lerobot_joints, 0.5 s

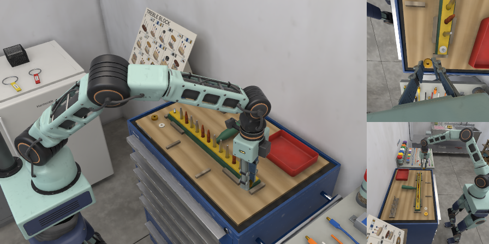R joints 59 44 33 78 -24 65 -131, 482 -370 99, 1 0 -100, 96 29 1, 26. Torso joints 439. Base. Camera -55 -866 905, 43 65 -63, 81 -58 -6
{"j1.pos": 59.4, "j2.pos": 43.6, "j3.pos": 32.7, "j4.pos": 77.7, "j5.pos": -23.9, "j6.pos": 65.3, "j7.pos": -130.9, "grip.pos": 19, "t1.pos": 438.7, "forward.pos": 0.0, "left.pos": 0.0, "turn_left.pos": 0.0}

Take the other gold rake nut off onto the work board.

{"j1.pos": 58.8, "j2.pos": 46.0, "j3.pos": 27.1, "j4.pos": 81.8, "j5.pos": -22.9, "j6.pos": 57.5, "j7.pos": -114.0, "grip.pos": 0, "t1.pos": 438.0, "forward.pos": 0.0, "left.pos": 0.2, "turn_left.pos": 0.0}
